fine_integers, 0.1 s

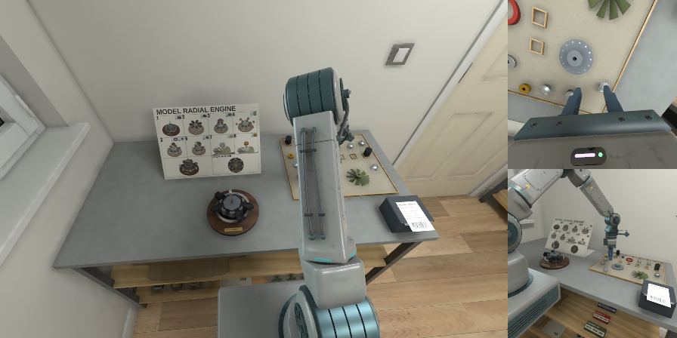R 574 -177 94, 2 -4 -100, -92 -39 0, 41. Base. Head -5 48. Camera 2 143 768, 67 -6 -74, -9 -100 0
57388,-17652,9429,26008,-17154,636,4131,0,0,0,-863,8367

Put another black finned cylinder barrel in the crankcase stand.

60233,-23951,9390,26177,-15051,2990,4131,0,0,4,-853,8370
